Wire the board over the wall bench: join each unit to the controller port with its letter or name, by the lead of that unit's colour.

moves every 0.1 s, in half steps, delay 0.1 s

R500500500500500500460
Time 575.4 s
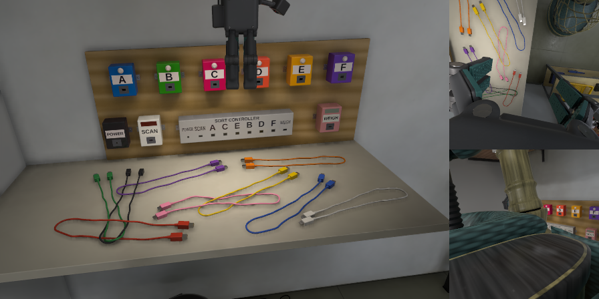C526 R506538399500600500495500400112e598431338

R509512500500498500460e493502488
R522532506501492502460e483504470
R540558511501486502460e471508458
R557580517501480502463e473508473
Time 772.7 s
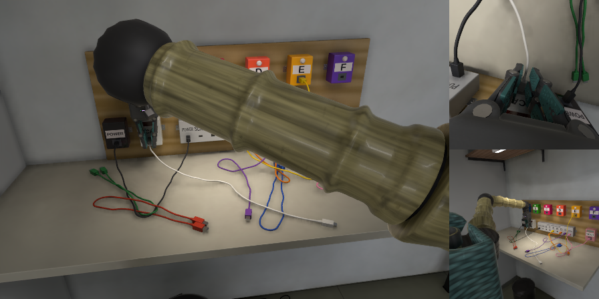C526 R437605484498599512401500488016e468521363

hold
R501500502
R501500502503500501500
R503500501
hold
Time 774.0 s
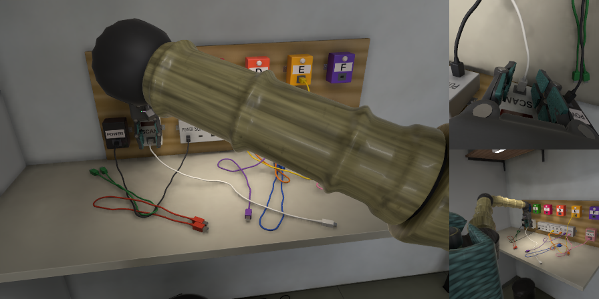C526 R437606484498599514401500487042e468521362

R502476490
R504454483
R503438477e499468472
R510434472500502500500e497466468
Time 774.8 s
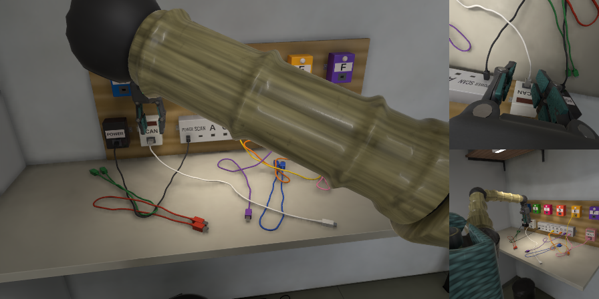C526 R445589474499599514400499500042e467510351

R607512430497554499500e486488436
R609514429497556499500e486494438
R608514427496556500500e488496446
R610512426496556500500e490498452
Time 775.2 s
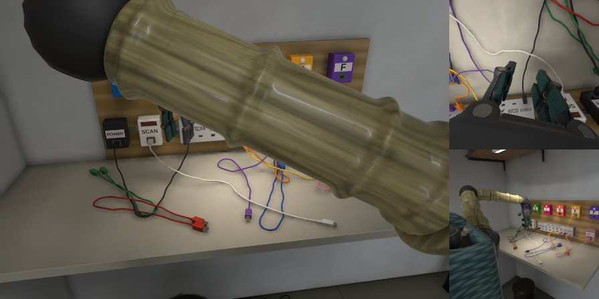C526 R468591459503599512408499539042e465506336

R608512427496556500500e492500456
R608514427496556500500e492502462
R609514429497556499500e495500469
R610514431497556499500e496504476
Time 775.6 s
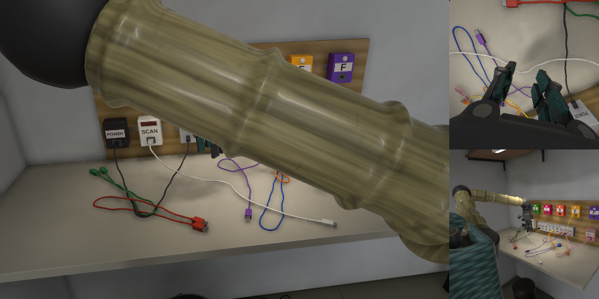C526 R491594444506600508431499573042e463505326

R609512429496556500500e495508483
R609512429496556502500e495506489
R609514429498556501500e498502494
R611514428498556501500e498504501
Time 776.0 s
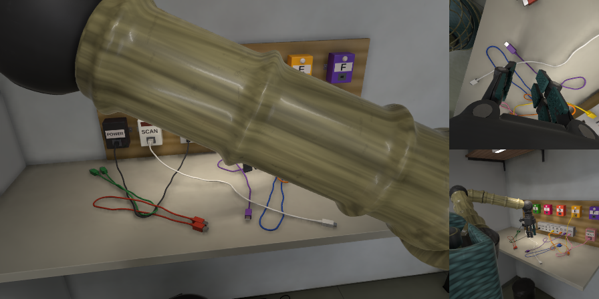C526 R515596429507600504467499594042e463505322

R609514429498556501500e500504511
R609514429498556501500e502502519
R606514432498554501500e504500529
R599512437498550501500e502504536
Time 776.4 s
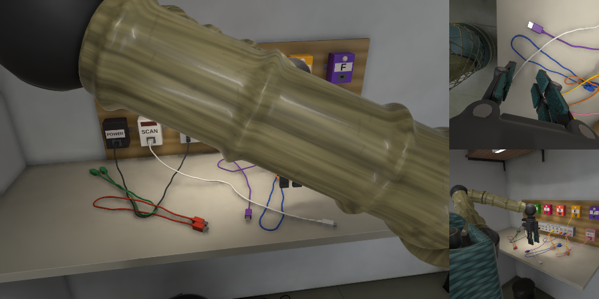C526 R538599414505600501508499600042e463504323

R576510450497538499500
R551506467499526498500
R525502483499514498500
hold
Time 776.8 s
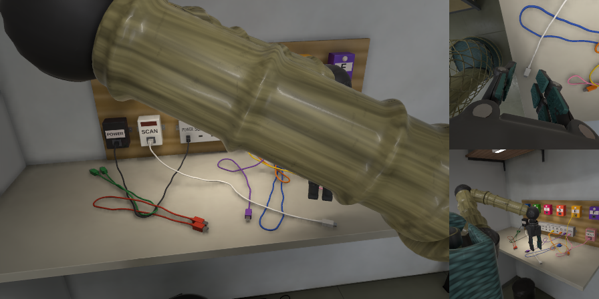C526 R552601405505600499533499595042e464504330

hold
hold
R500500500
hold
R500502500
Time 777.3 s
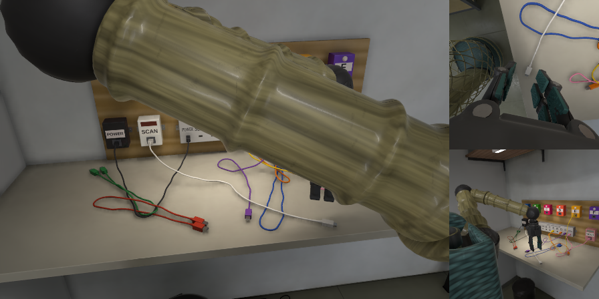C526 R553601404505600498533500594042e464504330

hold
hold
R500502500500500500488
R502516504499502498500
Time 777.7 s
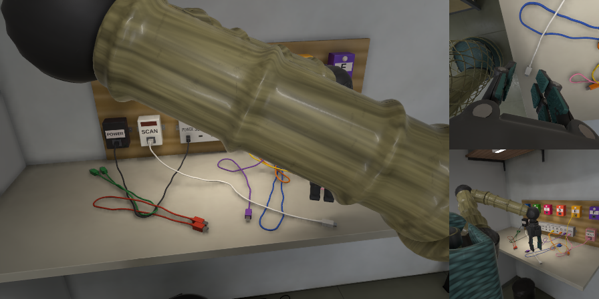C526 R553601404505600498533500594042e464504330

R502534510498502496500e491532519
R503552516497504493500e486548528
R504564520496504491500e486554534
R505564517497504493500e488554533
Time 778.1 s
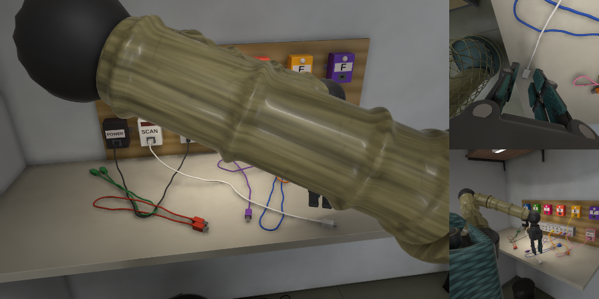C526 R553610407509600496535500594030e462510334

R505560511499504494500
R501548506
R500538500
R499526498
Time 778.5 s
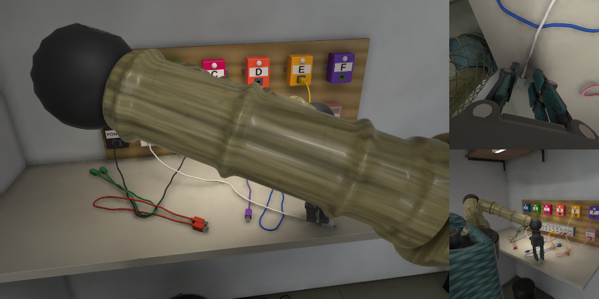C526 R554623410513599495537500593030e460520340

R500516500e499514507
hold
R502502499500500500500
hold
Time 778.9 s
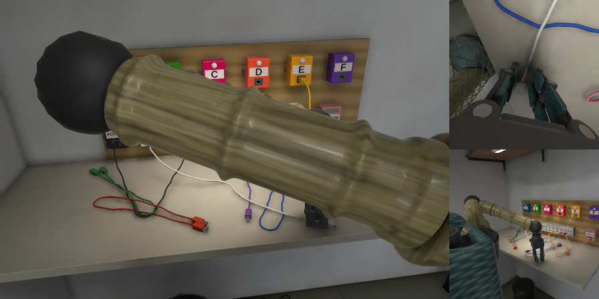C526 R554625410513599495537500593030e460523342

hold
R500502500500500500490
R500502500499500498490
R500502500499500498490
R501502497500500500480
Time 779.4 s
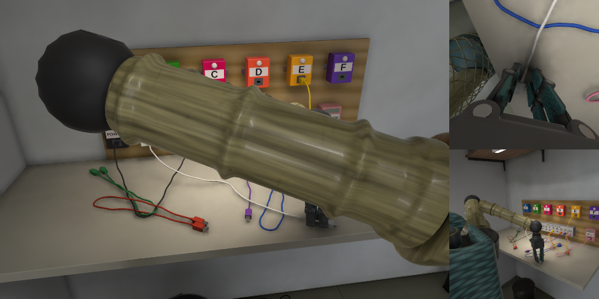C526 R554625410513599495537500593020e460522342

hold
hold
R500488500
R500464500
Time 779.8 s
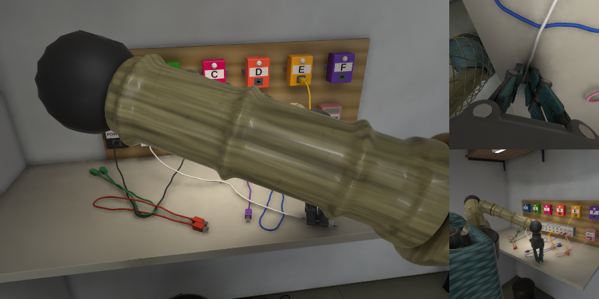C526 R554625410513599495537500593016e460522342

R494440507500492500500e503470477
R484426518500480500500e501470467
R469432535500464500500
R455446552500448500500
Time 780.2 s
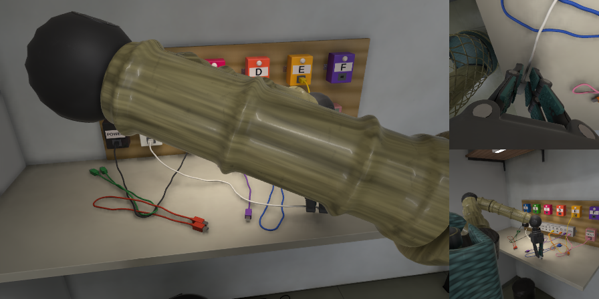C526 R551612412513599497527500596016e461514336

R448456562500440500500e507468482
R447458564500438500500e507472486
R445460563502436499500e511468491
R444462561502436499500e515464495
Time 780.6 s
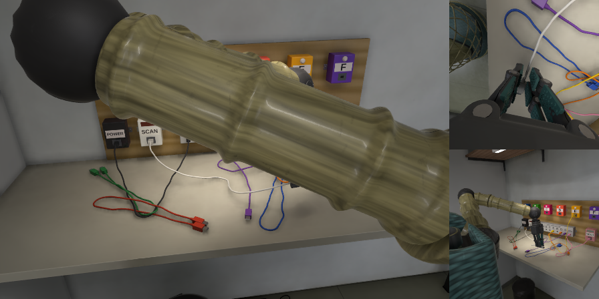C526 R540603426514599502483500599016e463508333

R438470559501438502500e514466498
R433480557501438502500e513472501
R428488555503438501500e512476502
R426492551503438501500e511478506
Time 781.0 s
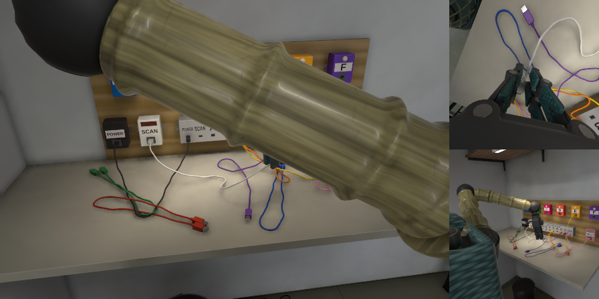C526 R526597439511599508439500580016e466501333

R423496549500440500500
R421498545500442500500
R419498539501444502500e510484509
R417498536501446502500e508488508
